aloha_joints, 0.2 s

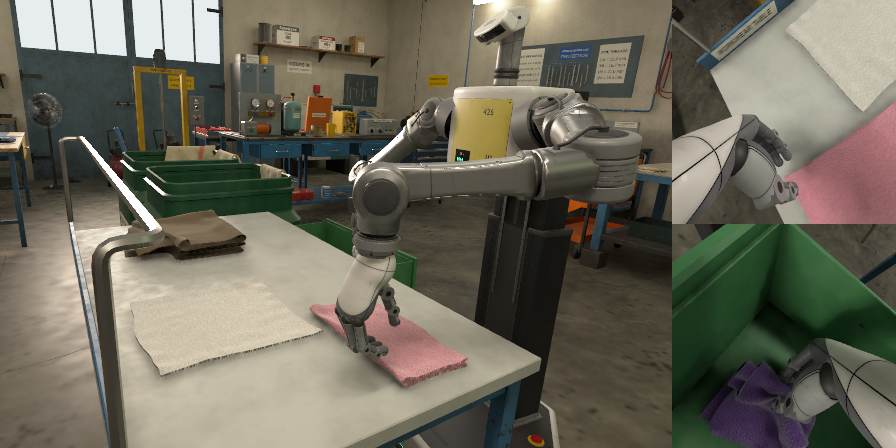R joints 18 52 -73 126 30 -82 -22, 333 -273 658, 10 -63 -77, -13 76 -64, 9, tips 16 38 135, 25 63 135, 6 64 135, -11 60 132. L joints 59 63 -61 80 83 -83 38, 647 427 893, -59 -10 -80, -79 -13 60, 31, tips 15 -27 134, 25 -74 135, 7 -74 135, -11 -75 131. Torso joints 720. Base. Camera 983 970 1236, -40 -88 -26, -91 40 4
[1.028, 1.096, -1.063, 1.402, 1.453, -1.456, 0.663, 0.30, 0.015, -0.027, 0.134, 0.025, -0.074, 0.135, 0.007, -0.074, 0.135, -0.011, -0.075, 0.131, 0.316, 0.912, -1.269, 2.200, 0.526, -1.434, -0.382, 0.09, 0.016, 0.038, 0.135, 0.025, 0.063, 0.135, 0.006, 0.064, 0.135, -0.011, 0.060, 0.132, 0.720, 0.000, 0.000, 0.000]

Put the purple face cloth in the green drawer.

[1.028, 1.096, -1.063, 1.403, 1.453, -1.456, 0.663, 0.30, 0.015, -0.028, 0.135, 0.025, -0.074, 0.135, 0.007, -0.074, 0.135, -0.011, -0.075, 0.131, 0.316, 0.895, -1.279, 2.190, 0.509, -1.446, -0.374, 0.00, 0.018, 0.057, 0.128, 0.023, 0.055, 0.132, 0.006, 0.061, 0.134, -0.011, 0.060, 0.131, 0.720, 0.000, 0.000, 0.000]
